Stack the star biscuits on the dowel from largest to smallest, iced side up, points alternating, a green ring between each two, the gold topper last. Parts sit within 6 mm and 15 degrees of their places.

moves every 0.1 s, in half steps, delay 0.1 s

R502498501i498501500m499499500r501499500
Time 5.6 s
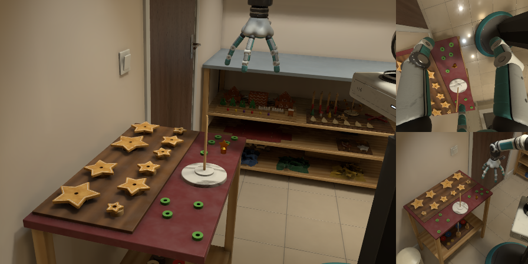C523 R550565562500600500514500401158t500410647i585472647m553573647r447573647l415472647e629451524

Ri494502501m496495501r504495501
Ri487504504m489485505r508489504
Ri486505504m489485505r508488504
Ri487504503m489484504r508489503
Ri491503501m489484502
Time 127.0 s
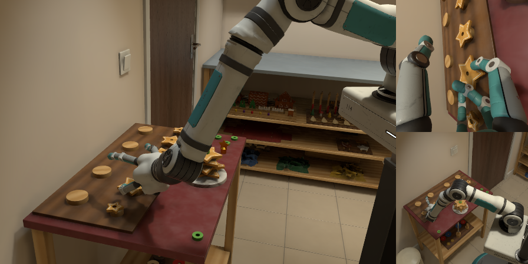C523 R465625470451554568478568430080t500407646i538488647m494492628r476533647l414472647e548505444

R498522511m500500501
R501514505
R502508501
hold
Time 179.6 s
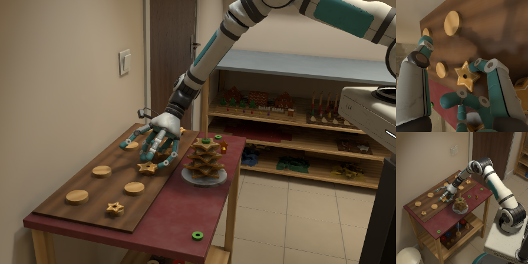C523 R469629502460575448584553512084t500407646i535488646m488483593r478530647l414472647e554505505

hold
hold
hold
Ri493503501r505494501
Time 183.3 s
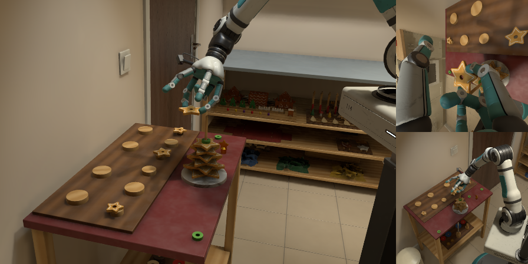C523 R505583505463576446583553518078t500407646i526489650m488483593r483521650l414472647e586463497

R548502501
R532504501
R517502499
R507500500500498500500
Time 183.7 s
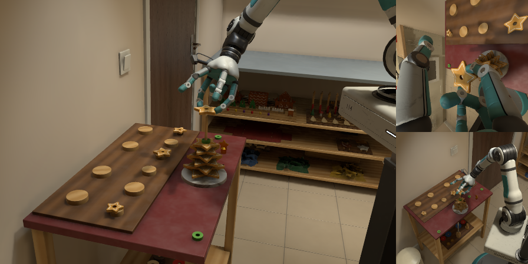C523 R512584505464575445583553518078t500407646i526489650m488483593r483521650l414472647e589462497

hold
hold
R503498499
hold
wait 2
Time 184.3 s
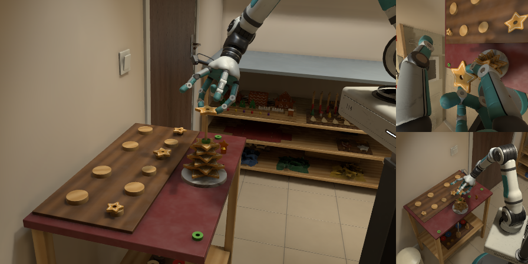C523 R512584505464575445582553519078t500407646i526489650m488483593r483521650l414472647e589462498

R500506500
R500512500
R501514498
R503512499
R503512499
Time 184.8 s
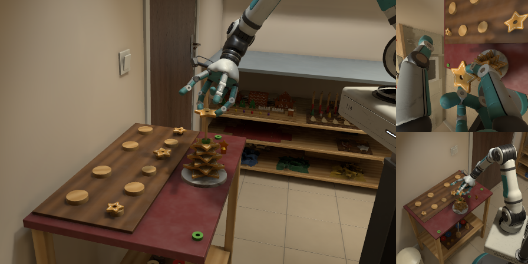C523 R512586505464575445582553519078t500407646i526489650m488483593r483521650l414472647e588463499

R502510501
R503514499
R503520499
R503532499
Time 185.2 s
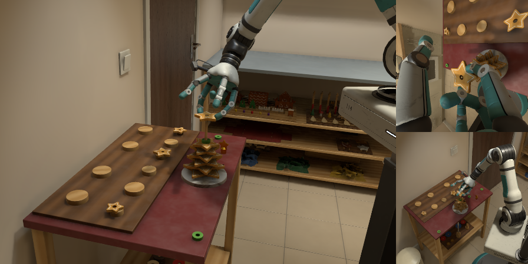C523 R512589505464575445582553519078t500407646i526489650m488483593r483521650l414472647e586464500

R502540501
R503544499
R502544501
R501538498
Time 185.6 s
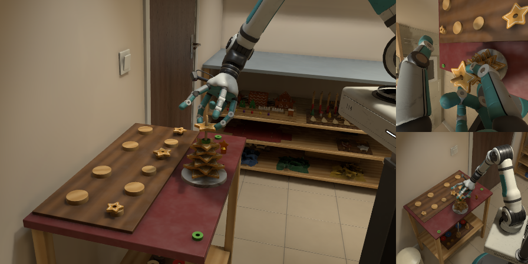C523 R512598505464575444582553519078t500407646i526489650m488483593r483521650l414472647e582469503

R503530499
R503520499
R503512499
hold
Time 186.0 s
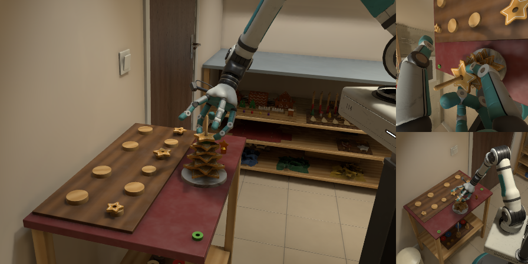C523 R512605505464575444582553519078t500407646i526489650m488483593r483521650l414472647e579473506

R503500499
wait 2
Ri505498500r495506500
Ri509497500r494508500
Ri510497500
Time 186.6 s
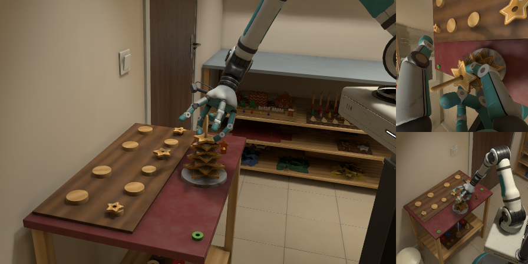C523 R512606505464575445582553519078t500407646i527489650m488483593r483522650l414472647e578473506

Ri508498500r496507499
Ri502500498r499503498
Ri500501497r501501498
Ri499502497
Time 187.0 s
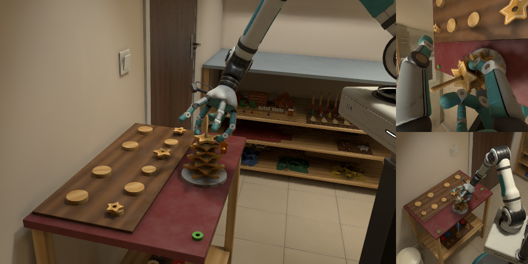C523 R512606505464575445582553519085t500407646i536487650m488483593r477530649l414472647e578473506

Rr501500499
Rr500500499
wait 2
R503484499
R503470502
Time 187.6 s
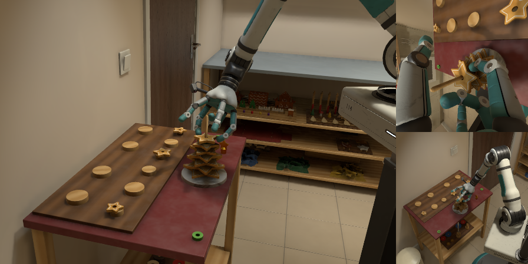C523 R512605505464575445582553519084t500407646i535489647m488483593r479529647l414472647e579472506

R506462513
R510462530500502500500
R514468551500504500500
R518478570500504500500
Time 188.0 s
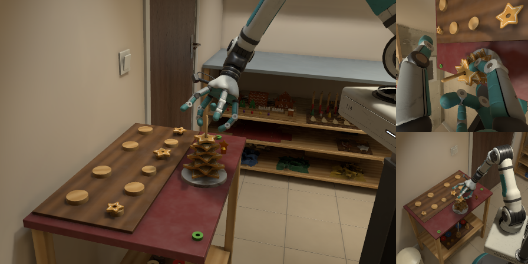C523 R513598510464575445583553518084t500407646i535489647m488483593r479530647l414472647e582469505

R523494585500506500500
R524512595500506500500
R524526595500504500500
R524536592500504500500
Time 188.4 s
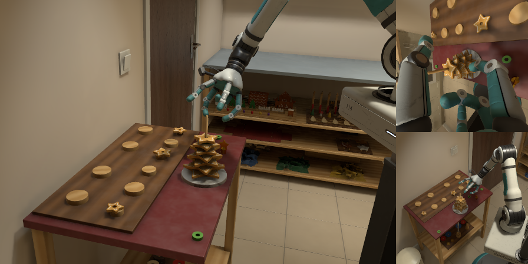C523 R517598529462575446583553515084t500407646i535489647m488483593r479530647l414472647e586472512

R525544590
R523548589503504499500
R522550586503506499500
R523550585502506501500
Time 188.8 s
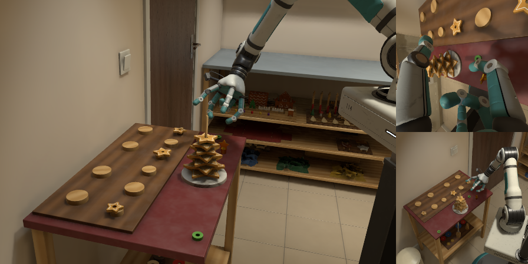C523 R523610551460575448584553512084t500407646i535489647m488483593r479530647l414472647e586486528

R523552585500506500500
R522552584500506500500
R521550581502506501500
R520544578503506499500
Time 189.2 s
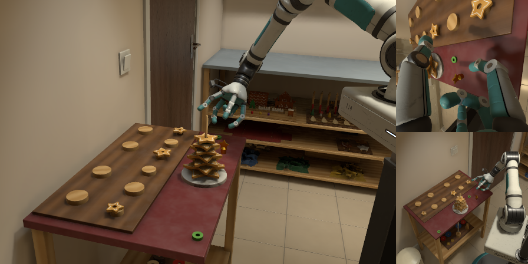C523 R526620568458575449584553509084t500407646i535489647m488483593r479530647l414472647e588498537

R519536565503506499500
R515530552
R511522535502504501500
R507514523
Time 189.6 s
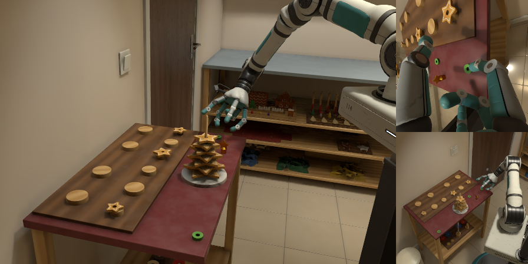C523 R530628581457575451585553507084t500407646i535489647m488483593r479530647l414472647e590511544

R504504509
R502500501500500500500
hold
hold
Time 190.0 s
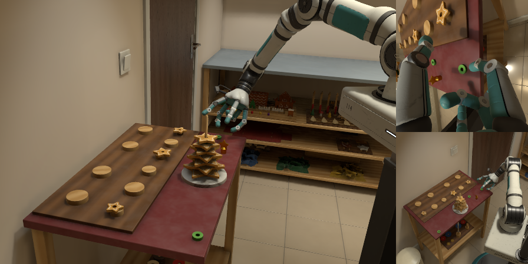C523 R530629584456575451585553506084t500407646i535489647m488483593r479530647l414472647e591514545

hold
R491504488
R481510477
R476516474
R480520476
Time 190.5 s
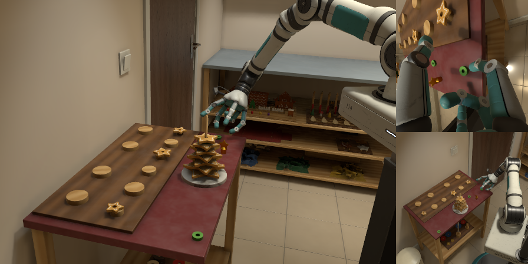C523 R528631581456575451585553506084t500407646i535489647m488483593r479530647l414472647e590514545

R489518484
R495512490
R499506495
hold
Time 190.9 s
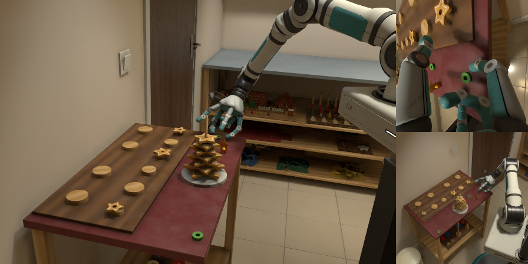C523 R525635578456575451585553506084t500407646i535489647m488483593r479530647l414472647e587516544

hold
hold
Ri493502501r505494501
hold
Ri493502501r505494501
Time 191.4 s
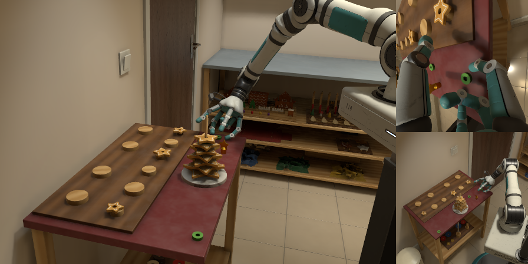C523 R525635578456575451585553506083t500407646i532489648m488483593r480528647l414472647e587516544

Ri493503501r504494501
Ri493503501r504493501
Ri492503500r504493500
Ri490503498r506492499
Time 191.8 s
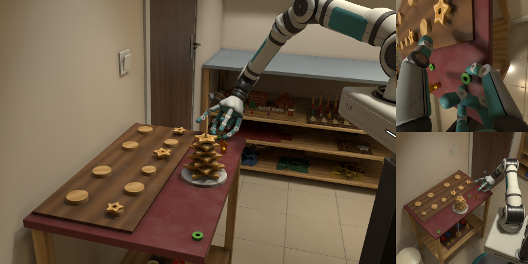C523 R525635578456575451585553506076t500407646i523493649m488483593r486519649l414472647e587516544

Ri490503498r506492498
Ri493502498
hold
Ri497501498r502497498
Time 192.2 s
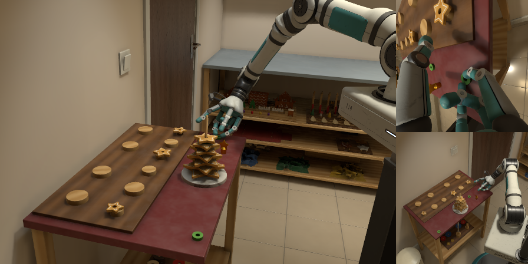C523 R525635578456575451585553506070t500407646i515495647m488483593r491512647l414472647e587516544

Ri497501498r503497498
R501496498i496502498r504497497
R501488498i495503498r505497497
R501480498i494504498r506496497
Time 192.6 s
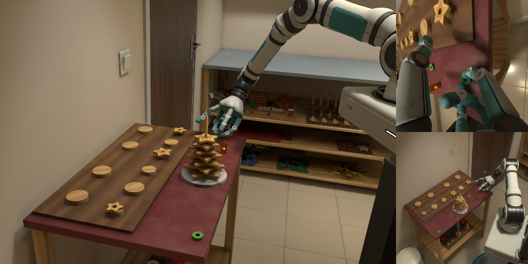C523 R525635578456575451585553506070t500407646i515495647m488483593r491512647l414472647e587516544

R500468496i493505497r506496497
R501460494i491506496
R500472496
hold
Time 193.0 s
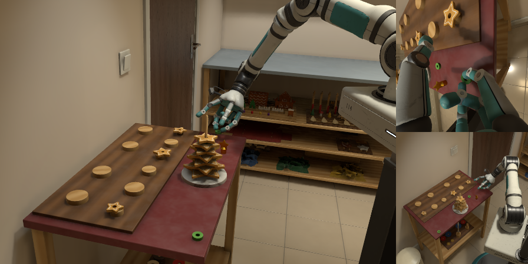C523 R525628577456576451584553506070t500407646i514495648m488483593r491513647l414472647e588511543

R501498498
hold
R502496497
R500484496500498500500
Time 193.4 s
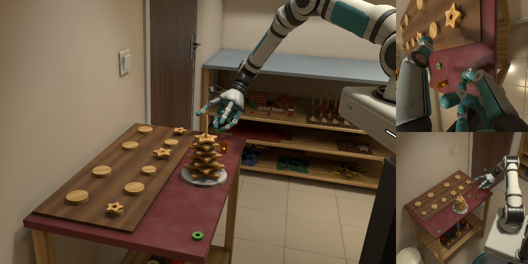C523 R525628577456575451585553506070t500407646i514496648m488483593r491513647l414472647e588510542

R501470491500496500500
R498456480500494500500
R495448466500494500500
R491440450500494500500
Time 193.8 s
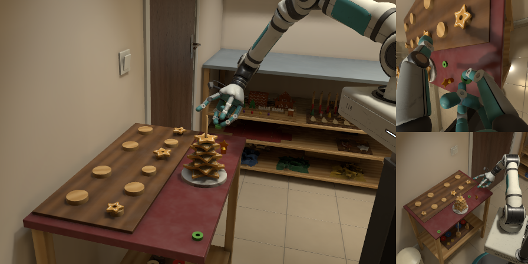C523 R524621574458575450584553509070t500407646i514496648m488483593r491513647l414472647e588506541

R488436432500494500500
R486436419500494500500
R483436412500494500500
R483436410498494499500
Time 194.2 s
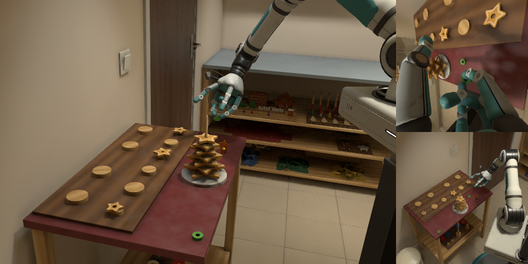C523 R521608559460576449584553512070t500407646i514496648m488483593r491513647l414472647e587491532

R484438408
R485440406499496502500
R483442405499494502500
R483446405500494500500
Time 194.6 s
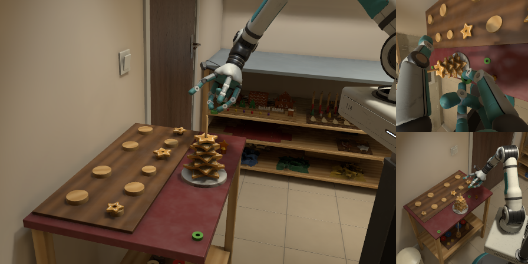C523 R518595539461576448583553515070t500407646i514496648m488483593r491513647l414472647e587476519

R481448404498494499500
R482454402498494499500
R485460406499494502500
R486472416499494502500
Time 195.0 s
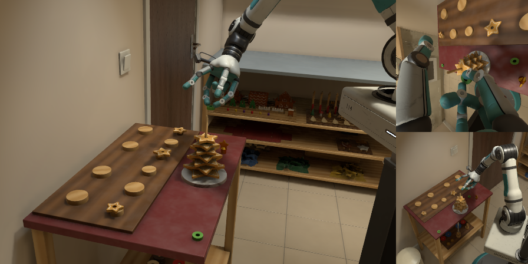C523 R513585518464576446583553518070t500407646i514496648m488483593r491513647l414472647e588466505

R488484432
R493492451498496499500
R497496467
R500498484
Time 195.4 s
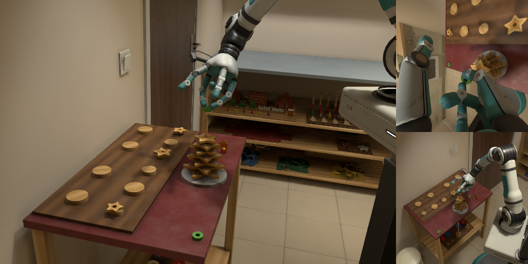C523 R511582505466576444582553521070t500407646i514496648m488483593r491513647l414472647e589462497

hold
hold
hold
hold
R500506500
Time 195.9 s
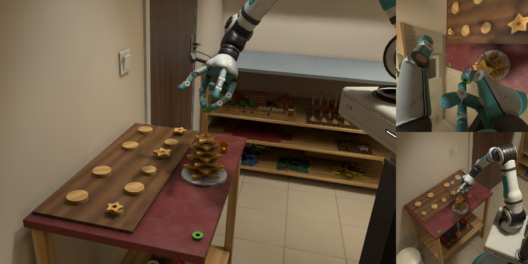C523 R511582504466576444582553521070t500407646i514496648m488483593r491513647l414472647e589461497

R500514500
R501516498
R503512499
R503512499
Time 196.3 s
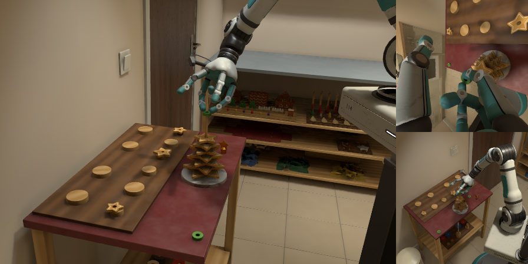C523 R511585504466576444582553521070t500407646i514496648m488483593r491513647l414472647e587463498

R503514499502500501500
R503520499
R503528499
R502540501
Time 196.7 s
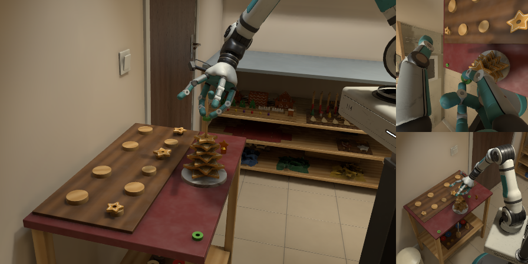C523 R511589504466576445582553521070t500407646i514496648m488483593r491513647l414472647e586464499

R502546501
R503544499
R503536499
R503524499
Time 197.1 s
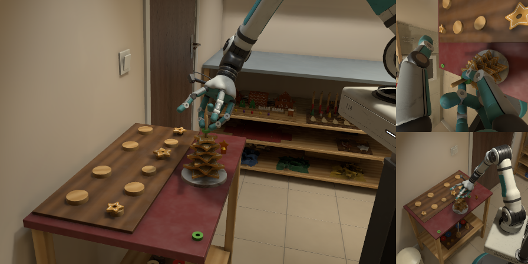C523 R511599504466576444582553521070t500407646i514496648m488483593r491513647l414472647e581469502

R503514499
R503506499
hold
hold
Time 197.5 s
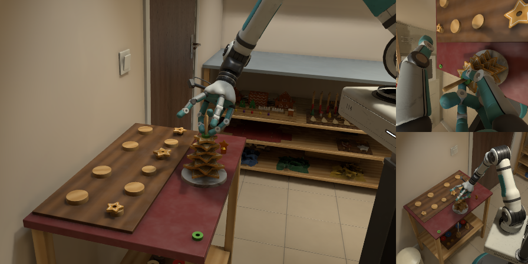C523 R511602504466576445582553521070t500407646i514496648m488483593r491513647l414472647e579471504

hold
Ri508498500r495506500
hold
Rr495506500
Ri507497499r495506499
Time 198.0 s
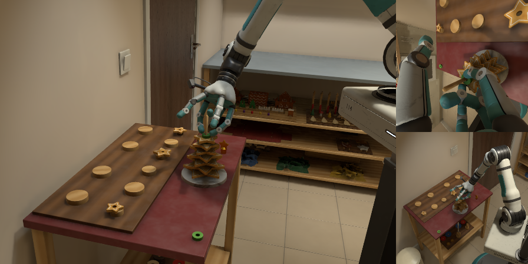C523 R511602504466576445582553521074t500407646i520494648m488483593r487518647l414472647e579471504

Ri507497499r495506499
Ri507497499r495507499
Ri509497500r495508500
Ri508497500r496506501
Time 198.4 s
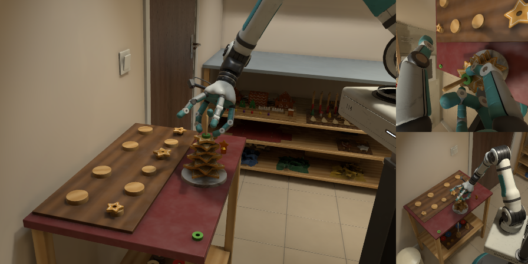C523 R511602504466576445582553521079t500407646i526492646m488483593r483523646l414472647e579471504

hold
hold
hold
R503486499
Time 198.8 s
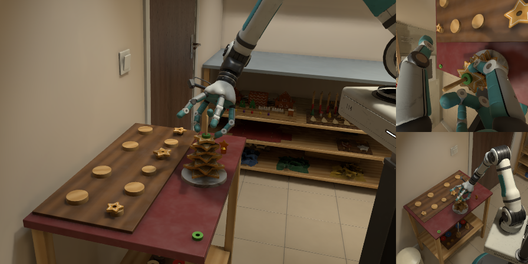C523 R511602504466576445582553521083t500407646i533489647m488483593r480528647l414472647e579471504

R501472503
R496462510500498500500
R493462519
R484470535500494500500
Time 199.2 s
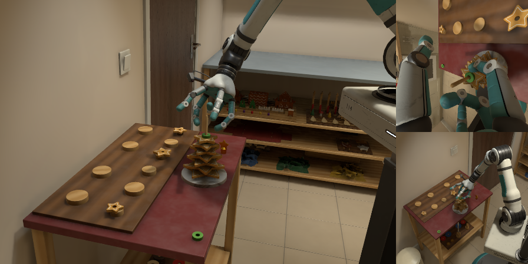C523 R510595506466576444582553522083t500407646i533489647m488483593r480528647l414472647e582468502

R474482550499492502500
R465502558500492500500
R457520558500492500500
R450538554500492500500
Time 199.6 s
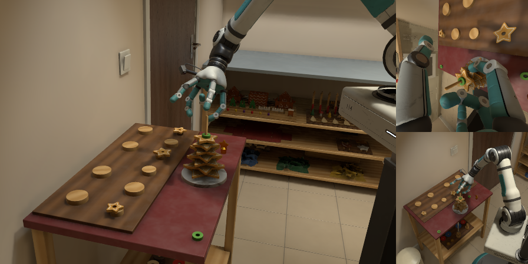C523 R503594516469576443581553526083t500407646i533489647m488483593r480528647l414472647e579473507

R445554551500492500500
R442564544500492500500
R445568537499492502500
R448568531501492503500
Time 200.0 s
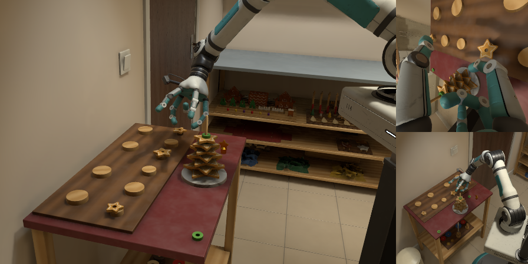C523 R491607527474576440579552531083t500407646i533489647m488483593r480528647l414472647e569490515

R453566527502492501500
R461556521
R472544516501498503500
R481530512
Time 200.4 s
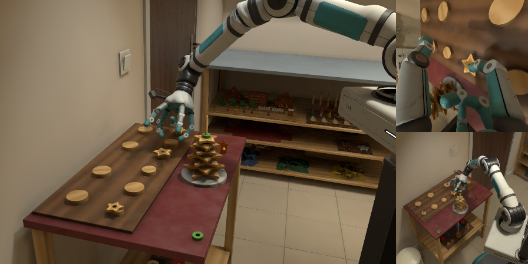C523 R481620533477575439578553535083t500407646i533489647m488483593r480528647l414472647e561510520

R489518507502500501500
R493508503
hold
hold
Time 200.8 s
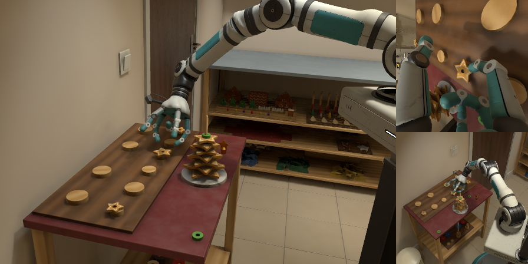C523 R479625534477576439577553536083t500407646i533489647m488483593r480528647l414472647e559518521

hold
hold
R497504486
R492512474
R492520474
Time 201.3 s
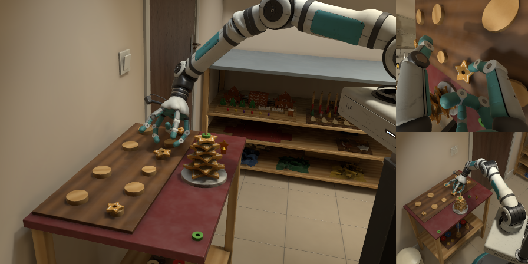C523 R478625532476576439577553536083t500407646i533489647m488483593r480528647l414472647e559518521

R496522484
R501520491
R502514497
R501506498
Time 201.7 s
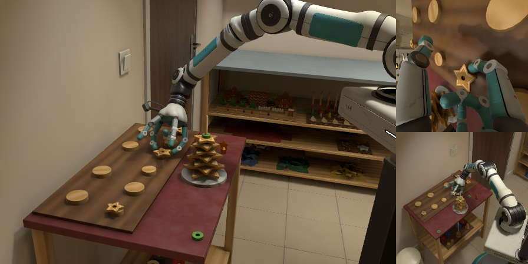C523 R477630530476576439577553536083t500407646i533489647m488483593r480528647l414472647e557521520

hold
hold
Ri492503501r506492500
Ri493503501r504494501
Ri493503501r504494501
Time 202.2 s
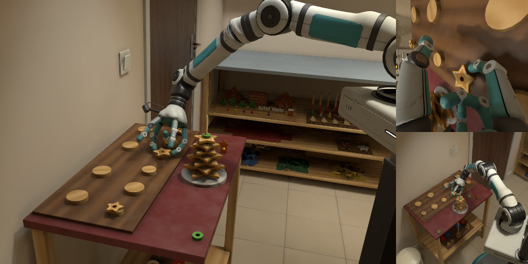C523 R477631530476576439577553536081t500407646i530490647m488483593r482525647l414472647e557522520

Ri491503500r505492500
Ri491503499r506492499
Ri490503498r507491498
Ri489504497r509490496
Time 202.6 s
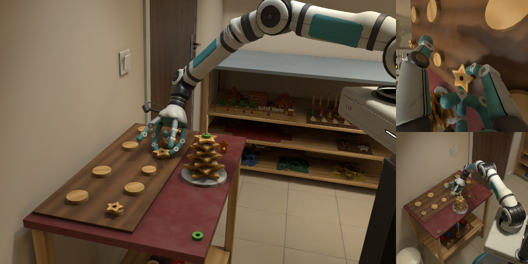C523 R477631530476576439577553536077t500407646i524491649m488483593r484520649l414472647e557522520

Ri488505496
hold
Ri489507495
hold
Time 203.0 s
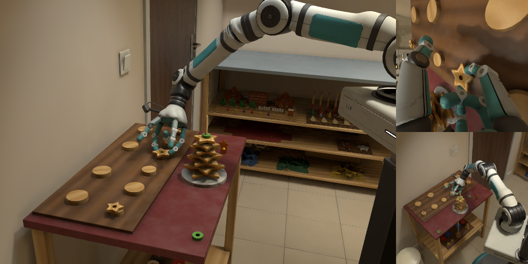C523 R477631530476576439577553536076t500407646i523490650m488483593r484519650l414472647e557522520

hold
R503488499
R503478499
R504466498
